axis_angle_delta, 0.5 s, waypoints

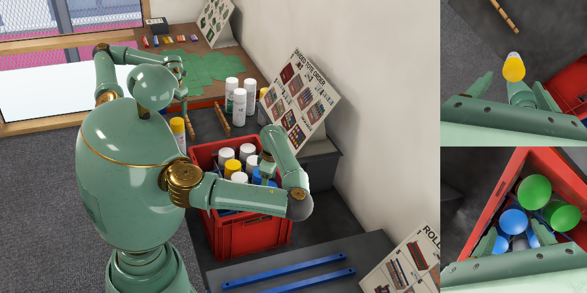R 432 -229 233, 0 0 -100, -88 -47 -1, 72. L 385 320 263, 1 1 -100, 25 -97 0, 85. Base. Camera -332 -957 1264, 46 61 -64, 80 -60 1

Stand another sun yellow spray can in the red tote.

right position: 0.0 -0.1 -0.9; rotation: 0.00 -0.13 0.99 0.9
left position: 0.0 0.0 0.0; rotation: -0.53 0.31 0.79 0.9
base: 0.0 0.0 0.0
